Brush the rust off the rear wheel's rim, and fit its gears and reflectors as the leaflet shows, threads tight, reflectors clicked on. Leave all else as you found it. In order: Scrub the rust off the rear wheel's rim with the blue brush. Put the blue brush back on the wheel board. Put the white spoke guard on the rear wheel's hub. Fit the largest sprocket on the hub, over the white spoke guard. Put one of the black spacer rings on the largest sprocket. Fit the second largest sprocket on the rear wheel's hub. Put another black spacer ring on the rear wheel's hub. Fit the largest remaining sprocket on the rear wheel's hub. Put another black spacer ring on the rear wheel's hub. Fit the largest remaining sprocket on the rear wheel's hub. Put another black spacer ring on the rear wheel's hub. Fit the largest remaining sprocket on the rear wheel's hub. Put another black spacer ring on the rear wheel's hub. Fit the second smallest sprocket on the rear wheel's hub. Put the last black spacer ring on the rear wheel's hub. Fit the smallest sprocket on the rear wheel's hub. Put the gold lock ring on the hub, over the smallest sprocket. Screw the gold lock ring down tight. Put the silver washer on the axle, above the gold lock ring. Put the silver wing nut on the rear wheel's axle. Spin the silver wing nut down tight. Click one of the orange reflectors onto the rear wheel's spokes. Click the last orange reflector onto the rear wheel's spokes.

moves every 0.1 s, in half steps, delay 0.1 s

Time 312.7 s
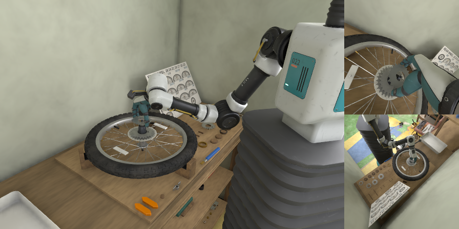C527 R473630492500600502442498582083t515499625i524596626m506597625r490542558l479541552e562611478

hold
hold
hold
hold
hold
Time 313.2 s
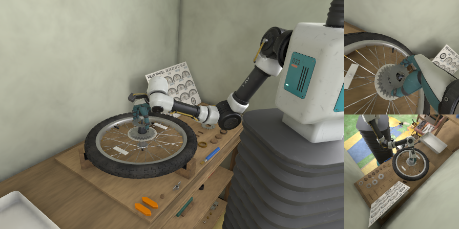C527 R473631492499600502443498582083t515499625i524596626m506597625r490542558l479541552e563612478

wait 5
R504496497
hold
hold
R502496500
hold
hold
R501504496502502498500
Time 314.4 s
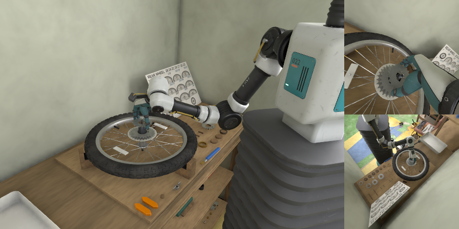C527 R473631492499600502443498582083t515499625i524596626m506597625r490542558l479541552e563612478

R501512494501506494500
R501514494
R502508498502502498500
R502506500
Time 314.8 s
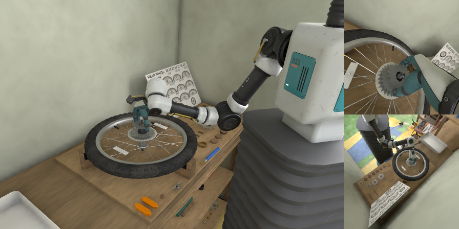C527 R473634491502600502445500583083t515499625i524596626m506597625r490542558l479541552e562612476

R502504498
R502502498
hold
hold
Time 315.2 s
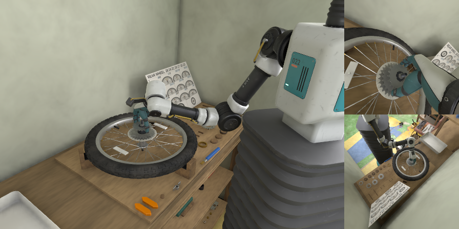C527 R473635491503600502445499583083t515499625i524596626m506597625r490542558l479541552e562612475

Rt500506500i498496500m501496500r500501499
Rt500505500i499497500m501497500
Rt500502500i500499500m500499500r500500499
Rt500499500i501501500m500501500r500499500
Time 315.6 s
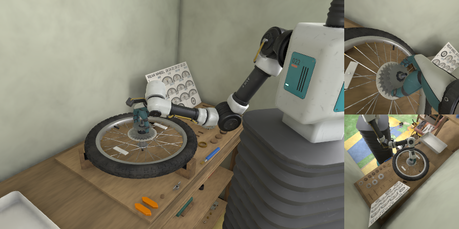C527 R473635491503600503445499583083t515498624i523596625m507597625r490543557l479541552e562612475

Rt500497501i501503501m499504500
Rt500496500i500506500m500505500
Rt500494499i500504500m500507500r500500502l500499503
Rt500495499i500504499m500504500r500497503
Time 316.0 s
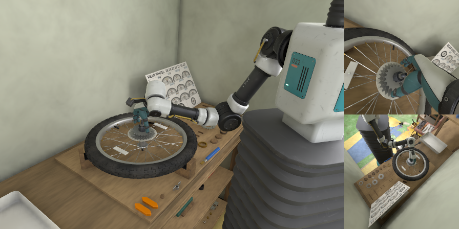C527 R473635491502600503445499583092t515495625i524601626m506601625r490542558l479541552e562612475

Rt500496499r500499506
Rl500500502
hold
Rr500500502l500500502
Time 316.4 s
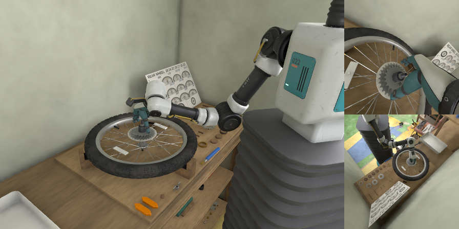C527 R473635491502600502445499583096t515490624i524604625m506604625r490540564l478540556e562612475

Rr500500502
Rr500500502l500500502
hold
Rl501500501
hold
hold
Rl500499501
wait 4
R502494498
R502484498
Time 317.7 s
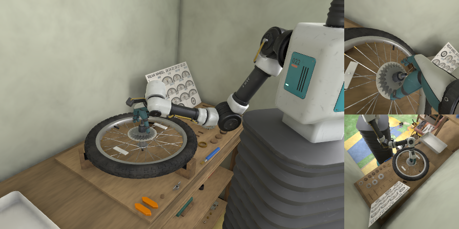C527 R473635491503600503445499583096t515490624i524604625m506604625r490540566l478539559e562612475

R502468498
R502454500
R502446498
R502454498
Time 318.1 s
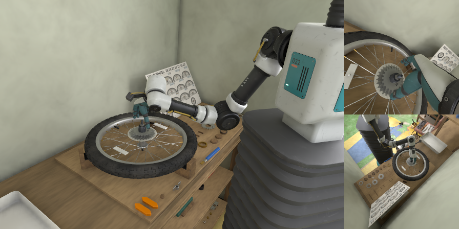C527 R473627491502600502445499583096t515490624i524604625m506604625r490540566l478539559e560611476

R502464498
R502480500
hold
hold
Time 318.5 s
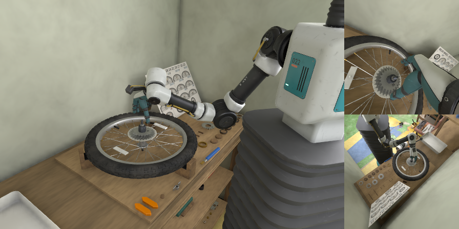C527 R473623491502600503445499583096t515490624i524604625m506604625r490540566l478539559e558610476

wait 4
B496499499
B486498497
B472496493
B458493489
